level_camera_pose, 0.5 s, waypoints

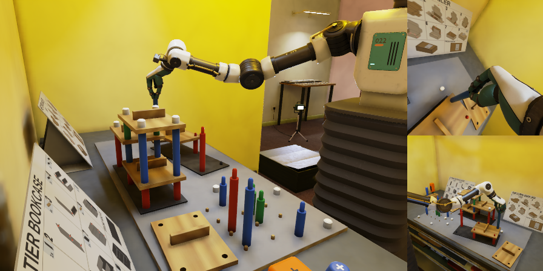R -210 189 1195, -3 100 5, -85 -5 52, 0, tips 15 38 124, 24 50 125, 5 56 125, -10 43 56, -22 42 51. Base. Camera 450, 0 30 96, 100 -1 0
R448547549497600505415495552000t500500500i500500500m500500500r500500500l500500500 B500500500

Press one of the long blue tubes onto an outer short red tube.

R448551549498600505415495552000t501515494i498493497m500493497
